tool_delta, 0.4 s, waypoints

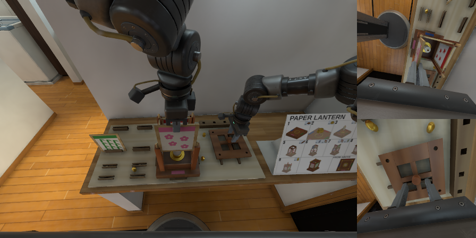R 271 564 393, 0 100 0, -7 0 100, 44. L -8 301 242, 0 100 0, -4 0 100, 4. Base. Head 0 48. Camera 658, 0 74 67, 100 1 0

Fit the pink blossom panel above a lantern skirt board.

R500500500 L500500577500500500496 B500500500
